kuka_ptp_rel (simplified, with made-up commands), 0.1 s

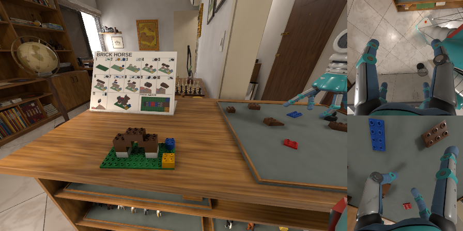R joints 55 121 -103 97 -62 46 22, 183 -693 912, 1 -1 -100, -65 76 -1, 42, tips 0 -28 123, 92 0 112, 0 28 123, -96 0 109. L joints 127 88 -80 108 -47 114 -35, 304 326 1307, 0 0 -100, 0 -100 0, 126, tips 0 73 123, 73 0 123, 0 -73 123, -73 0 123. Torso joints 476. Base. Head -35 28. Camera 150 -53 1098, 72 -51 -46, -58 -82 0

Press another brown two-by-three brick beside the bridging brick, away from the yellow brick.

R: GRIP(42.4)
L: PTP_REL {A1 0.03, A2 0.04, A3 0.02, A4 0.05, A5 0.03, A6 0.01, A7 0.03}
